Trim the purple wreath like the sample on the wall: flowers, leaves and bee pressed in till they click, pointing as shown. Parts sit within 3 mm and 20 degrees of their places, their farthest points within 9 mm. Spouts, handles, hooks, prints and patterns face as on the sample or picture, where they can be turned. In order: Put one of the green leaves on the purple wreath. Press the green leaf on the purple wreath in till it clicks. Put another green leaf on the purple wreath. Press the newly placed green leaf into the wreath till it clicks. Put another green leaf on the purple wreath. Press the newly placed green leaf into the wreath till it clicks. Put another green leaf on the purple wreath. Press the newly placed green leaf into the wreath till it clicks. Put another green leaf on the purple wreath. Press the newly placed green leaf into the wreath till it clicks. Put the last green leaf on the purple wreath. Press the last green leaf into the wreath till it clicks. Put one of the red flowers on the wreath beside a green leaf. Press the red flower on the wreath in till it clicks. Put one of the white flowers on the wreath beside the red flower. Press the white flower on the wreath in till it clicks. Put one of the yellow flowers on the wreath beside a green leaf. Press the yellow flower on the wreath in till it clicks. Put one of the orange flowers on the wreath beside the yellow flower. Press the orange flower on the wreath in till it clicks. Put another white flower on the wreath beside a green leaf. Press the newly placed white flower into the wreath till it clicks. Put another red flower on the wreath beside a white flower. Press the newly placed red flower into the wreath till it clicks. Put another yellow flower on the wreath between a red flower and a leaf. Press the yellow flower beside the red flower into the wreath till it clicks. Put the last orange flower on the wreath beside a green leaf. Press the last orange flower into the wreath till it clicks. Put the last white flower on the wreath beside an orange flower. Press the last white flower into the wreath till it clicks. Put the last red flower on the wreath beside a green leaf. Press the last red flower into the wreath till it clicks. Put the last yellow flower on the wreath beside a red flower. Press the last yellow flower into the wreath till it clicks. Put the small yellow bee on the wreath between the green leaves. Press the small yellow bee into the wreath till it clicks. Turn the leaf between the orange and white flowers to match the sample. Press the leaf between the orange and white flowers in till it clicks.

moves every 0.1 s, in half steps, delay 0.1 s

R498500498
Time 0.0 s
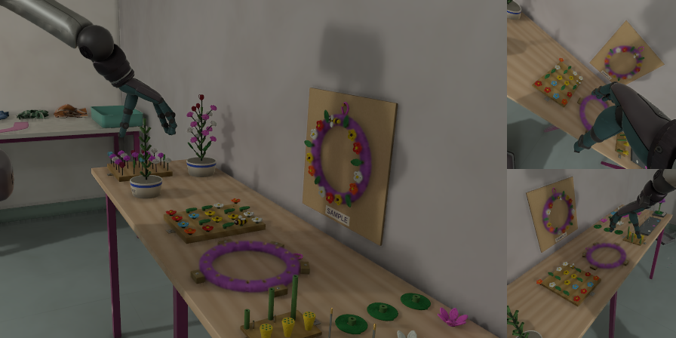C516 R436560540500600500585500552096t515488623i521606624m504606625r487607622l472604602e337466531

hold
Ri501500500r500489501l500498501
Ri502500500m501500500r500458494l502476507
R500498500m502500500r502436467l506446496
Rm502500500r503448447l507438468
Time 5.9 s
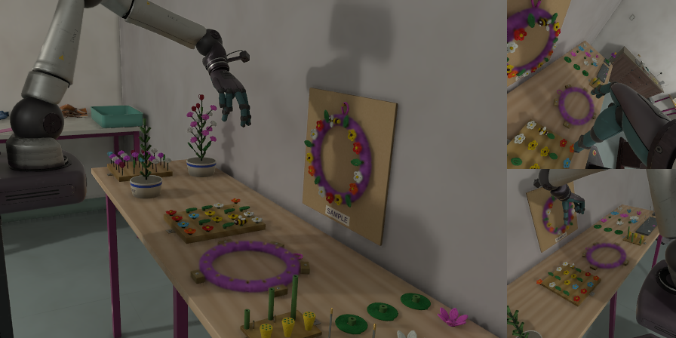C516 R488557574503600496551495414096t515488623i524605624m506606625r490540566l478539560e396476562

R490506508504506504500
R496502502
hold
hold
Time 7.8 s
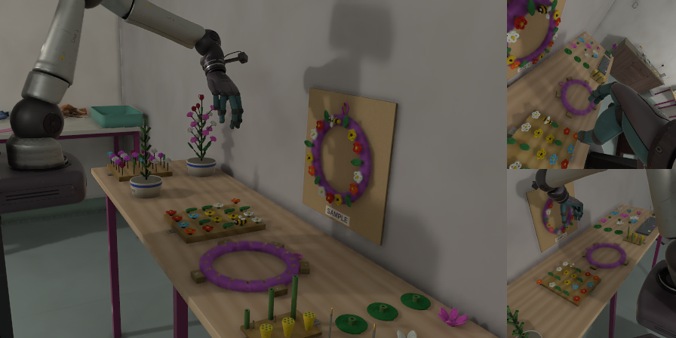C516 R485559578500600499548500412061t515508624i524583626m506586625r490540566l478539560e395476562

Rt500510500i500489500m500488500
Rt500509500i500494500m500493500
Rt500502500i500496500m500495500
Rt500503500m500497500
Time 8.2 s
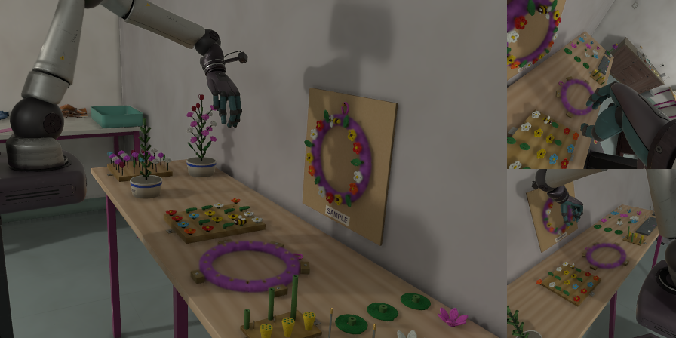C516 R485559578500600500548500412035t515521624i524570626m506572625r490540566l478539560e395476562

R500504498t500501500i500498500m500498500
R500512498t501509499i500495499m500496499r500501498l501501498e502512496
R498526496t500502500i500499500m500498500r500500499l501500500e502524496
R498538496i500501500m501500500e500540496
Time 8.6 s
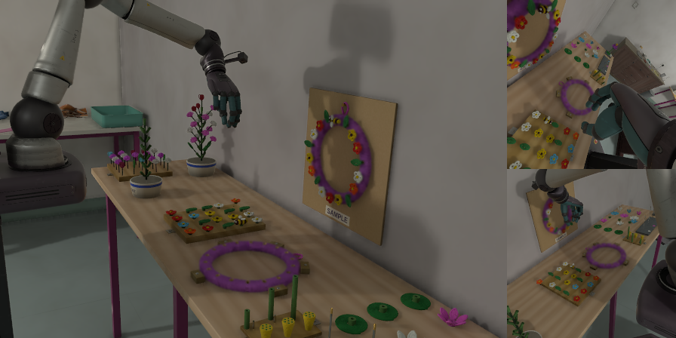C516 R485559578500600500548500412028t515525624i524567626m506569625r490540566l479539559e395476562

R498550496m500501500r500500501l500500501e500550498
R500560498m500501500e502558502
R500568498e502560504
R500566498e502560504
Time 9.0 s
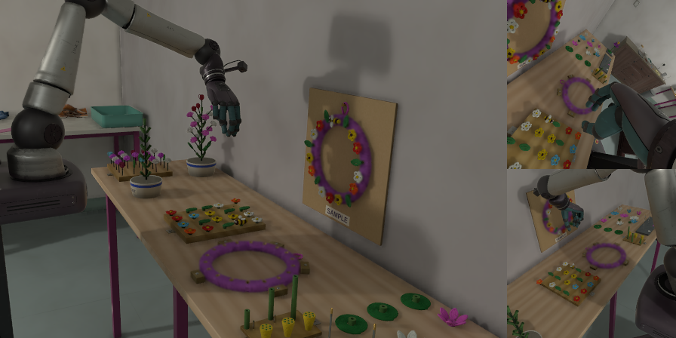C516 R485567578500600500548500412028t515525624i524568626m506568625r490540566l479539560e396483561

R500562498e500558502
R498558498e500558500
R498554498e500558498
R498556498e500558498
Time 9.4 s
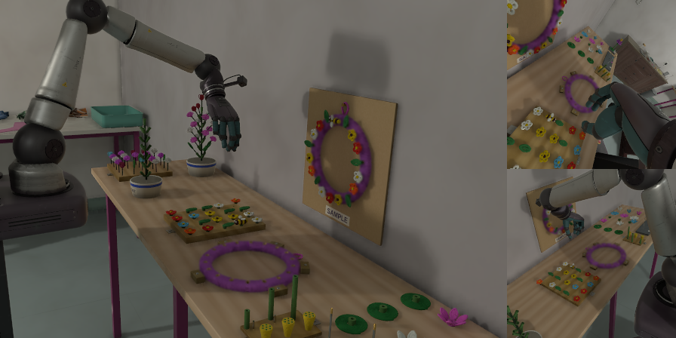C516 R485577578500600500548500412028t515525624i524568626m506568625r490540566l479539560e396492562

R500556496e500558500
R500556496e500558500
R500556496e500558502
R500554498e500558500
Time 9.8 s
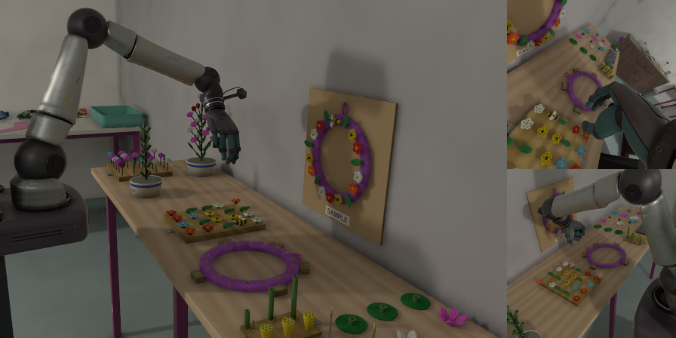C516 R485586578500600500548500412028t515525624i524568626m506568625r490540566l479539560e396502562

R500556498e500558500
R500556498e500558500
R498558498e500558500
R498556498e498558500
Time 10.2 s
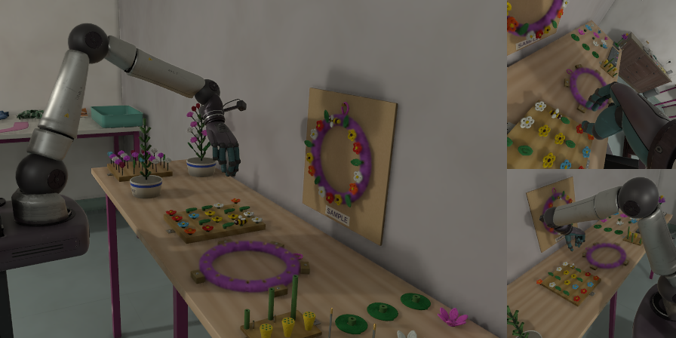C516 R485595578500600500548500412028t515525624i524568626m506568625r490540566l479539560e396511562

R498558498e498558500
R500556498e500558500
R500554498e500558500
R500554498e500558500
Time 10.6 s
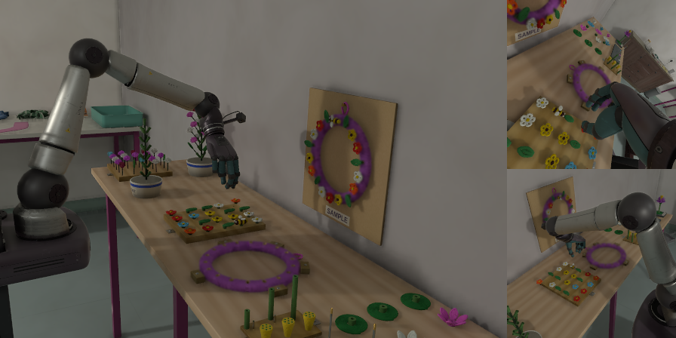C516 R485604578500600500548500412028t515525624i524568626m506568625r490540566l479539560e396520562

R500554498e498558500
R498550498e498556498
R500542498e498552496
R500528498e498538496
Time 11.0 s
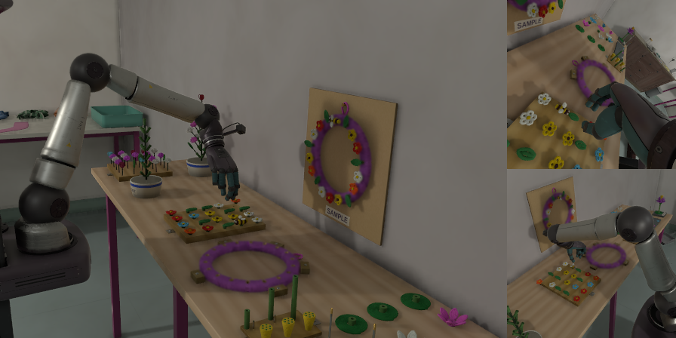C516 R485613578500600500548500412028t515525624i524568626m506568625r490540566l479539560e396529562

R500516496e498522498
hold
hold
hold
